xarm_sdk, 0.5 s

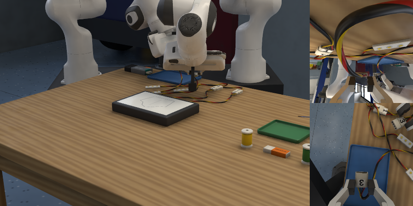R 402 47 67, 26 38 -89, 83 -56 0, 23. L 546 103 63, -71 9 -69, -12 -99 0, 20. Camera 2221 7 520, -95 -2 -32, -1 100 -3
right.set_servo_cartesian([401.6, 46.8, 66.6, 179.8, -27.2, 56.0])
right.set_gripper_position(242)
left.set_servo_cartesian([546.2, 102.9, 62.7, -179.8, 46.0, -6.7])
left.set_gripper_position(209)

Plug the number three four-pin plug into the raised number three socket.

right.set_servo_cartesian([440.1, 48.6, 86.3, 179.8, -27.2, 56.5])
right.set_gripper_position(0)
left.set_servo_cartesian([528.9, 108.9, 78.4, -179.9, 45.8, 24.6])
left.set_gripper_position(3)
